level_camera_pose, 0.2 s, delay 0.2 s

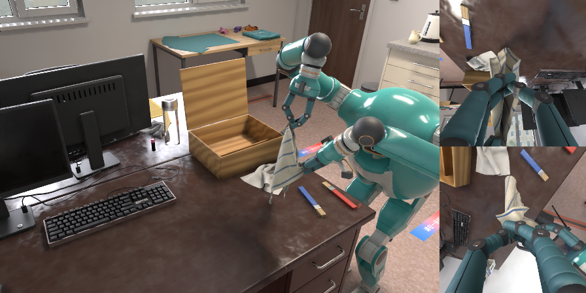R 233 460 928, -20 97 -13, 85 10 -52, 0, tips 0 -3 143, 12 -7 142, -12 5 147. L 258 556 821, -44 77 46, -79 -9 -60, 0, tips 0 -2 143, 12 -3 147, -12 -4 147. Base. Camera 810, 0 51 86, 100 -1 0
R558615482480597487585510448000t500500500i500500500m500500500 L565639455456577546421491440000t500500500i500500500m500500500 B500500500

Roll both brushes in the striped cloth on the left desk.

R558617482479597487594516471000t500522485i500488492m500477487 L570635453457585529423482439000t500477483i500522487m500522487
